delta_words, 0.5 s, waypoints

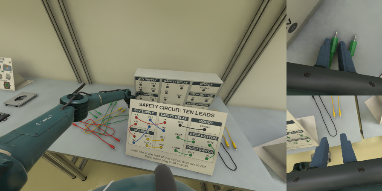R 462 224 151, 7 90 42, 99 0 -15, 24. L -16 574 532, 46 88 14, 28 1 -96, 16. Base. Head 9 39. Camera 589, 0 62 78, 100 0 0

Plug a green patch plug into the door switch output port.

R right 0 L down 1 away 1 tipaway 0 close 16
